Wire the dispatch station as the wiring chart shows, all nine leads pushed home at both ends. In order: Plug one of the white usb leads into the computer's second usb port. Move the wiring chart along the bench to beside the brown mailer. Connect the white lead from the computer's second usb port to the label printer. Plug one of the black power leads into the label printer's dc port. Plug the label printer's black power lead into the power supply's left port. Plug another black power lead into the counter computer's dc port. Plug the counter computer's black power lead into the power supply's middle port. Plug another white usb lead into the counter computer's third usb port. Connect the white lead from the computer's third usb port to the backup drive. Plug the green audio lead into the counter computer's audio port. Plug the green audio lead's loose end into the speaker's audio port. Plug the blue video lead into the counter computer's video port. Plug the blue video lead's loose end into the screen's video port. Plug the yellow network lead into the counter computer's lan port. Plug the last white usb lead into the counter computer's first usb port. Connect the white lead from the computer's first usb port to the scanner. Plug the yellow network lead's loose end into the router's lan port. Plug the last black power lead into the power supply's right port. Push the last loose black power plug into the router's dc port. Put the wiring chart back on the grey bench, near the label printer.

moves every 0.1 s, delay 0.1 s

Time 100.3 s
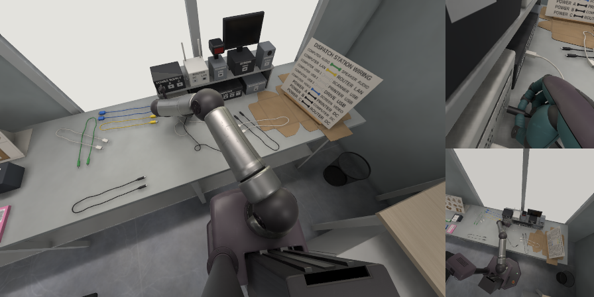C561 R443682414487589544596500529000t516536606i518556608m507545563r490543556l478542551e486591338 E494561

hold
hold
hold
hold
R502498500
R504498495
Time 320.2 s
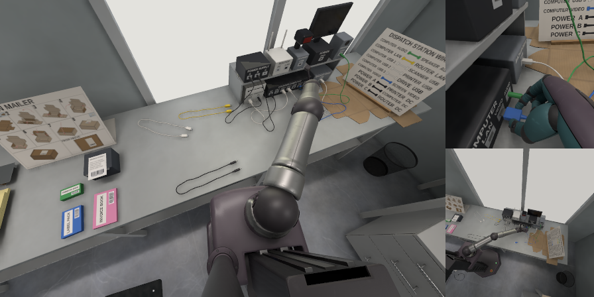C561 R623677459481577561595500530007t515531624i516563625m507545563r490543556l478542551e568606345 E494561

Rt503514496i502486495
Rt503517495i503484494
Rt503519494i503482493
Rt503522493i503479492
Rt504528489i504474488
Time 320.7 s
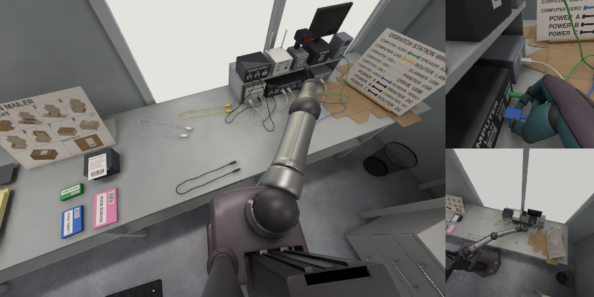C561 R623677460482577561596500529007t515532624i515562625m507545563r490543556l478542551e567606346 E494561

R497499502t505533486i506469485
R495498504t505533485i506468484
Ri505467483
Rt507533484
hold
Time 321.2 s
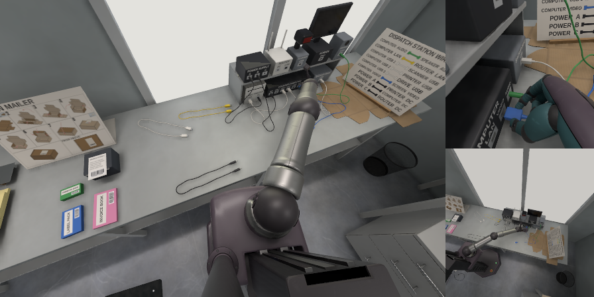C561 R623677460482577561596500529006t514533624i515562625m507545563r490543556l478542551e567607346 E494561

R496499502
hold
hold
hold
R496499503
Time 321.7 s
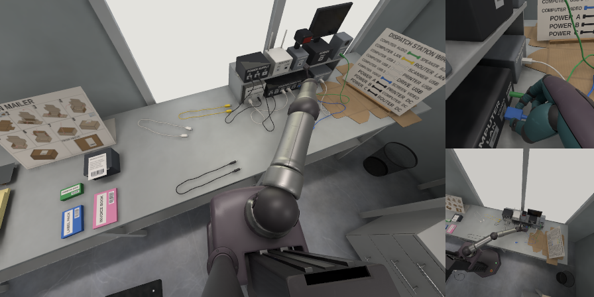C561 R623677460482577561596500529006t515533624i515562625m507545563r490543556l478542551e567607346 E494561

R495499504
R494499505
R493498506
R492498508
R492498509
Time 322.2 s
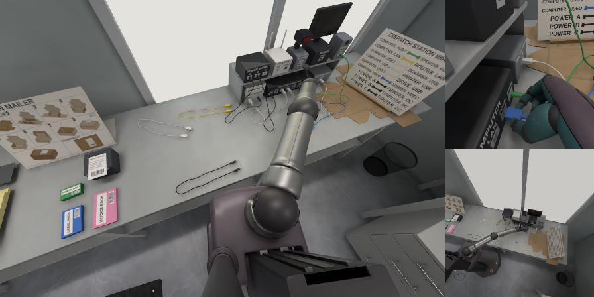C561 R622677461482577561596500528006t514533624i515562625m507545563r490543556l478542551e566608347 E494561

R492499508
hold
hold
hold
R499499500
R504499497
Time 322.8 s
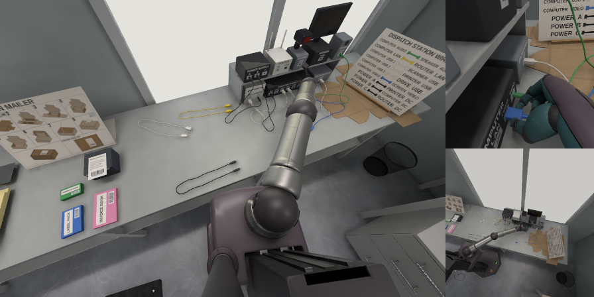C561 R622677462482577561596500528005t514534623i515563625m507545563r490543556l478542551e566610347 E494561

R504499496t509532486i507467484
hold
hold
hold
hold
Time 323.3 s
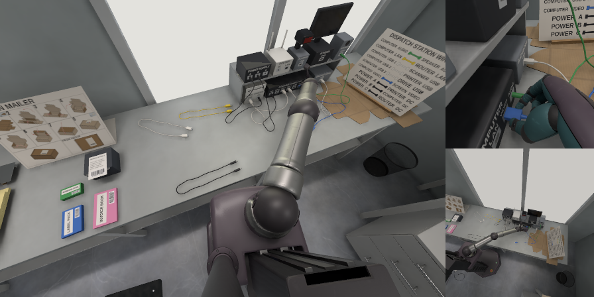C561 R623677461482577561596500529006t515532624i515562625m507545563r490543556l478542551e568609346 E494561

Rt506526489i505475489
Rt502509497i502491497
Rt500499500i500501500
R501499498t500497500i500503500
Rt500496500i500505500
Rt500494500i500507500m500498503r500499502l501498502
Rt500495500i500504501m500499506r500498506l500499503
